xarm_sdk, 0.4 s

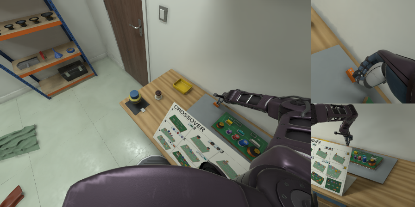R 526 -457 78, 0 0 -100, 82 -58 0, 12, tips 13 26 104, 19 51 105, 6 50 105, -8 33 51, -18 33 46. Base. Camera 121 -4 693, 54 0 -84, 0 -100 0
arm.set_servo_cartesian([525.8, -456.9, 77.5, 179.8, 0.0, 54.7])
arm.set_gripper_position(123)
arm.move_thumb(13.1, 26.3, 104.2)
arm.move_index(19.4, 51.3, 104.8)
arm.move_middle(5.6, 49.8, 105.4)
arm.move_ring(-8.4, 33.3, 51.0)
arm.move_little(-17.6, 32.8, 45.8)
base.move(0.0, 0.0, 0.0)

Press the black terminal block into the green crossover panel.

arm.set_servo_cartesian([434.2, -521.3, 91.4, 179.8, -0.2, 48.4])
arm.set_gripper_position(0)
arm.move_thumb(13.1, 38.3, 101.2)
arm.move_index(19.2, 47.2, 103.6)
arm.move_middle(5.1, 43.5, 102.5)
arm.move_ring(-8.3, 34.2, 48.0)
arm.move_little(-17.7, 33.8, 43.9)
